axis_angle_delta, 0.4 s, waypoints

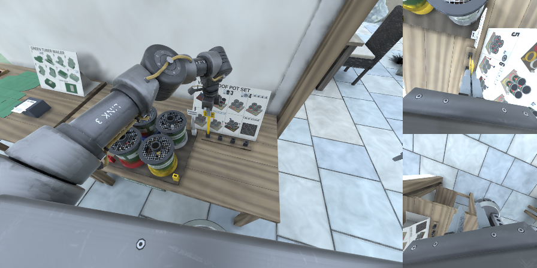R 411 -579 340, 0 0 -100, -91 -42 0, 26. L 657 48 221, 1 0 -100, 99 -14 1, 1. Base. Camera 125 10 752, 59 9 -80, 14 -99 0

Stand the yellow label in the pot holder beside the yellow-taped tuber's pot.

right position: -0.1 0.0 0.0
left position: -3.9 1.6 7.3; rotation: 0.39 0.91 -0.16 0.4; gripper: 0.0
base: 0.0 0.0 0.0
